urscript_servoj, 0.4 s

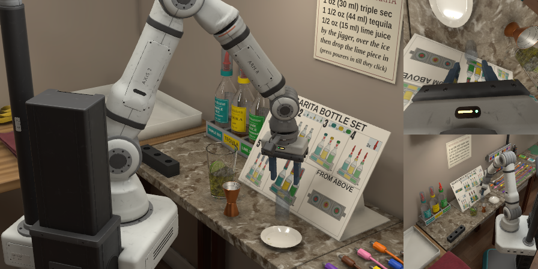R joints 61 18 125 17 31 -67, 301 -363 122, 18 -2 -98, 13 99 0, 52. Torso joints 498. Base. Camera -1195 -640 865, 88 30 -38, 32 -95 0
servoj([1.0607, 0.3182, 2.1856, 0.2881, 0.5495, -1.1709])
rq_move(135)
set_torso([0.498])
set_base([0.000, 0.000, 0.0000])

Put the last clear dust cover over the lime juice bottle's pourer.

servoj([1.0547, 0.4207, 2.2133, 0.3656, 0.4254, -1.2529])
set_base([0.000, 0.000, -0.0004])
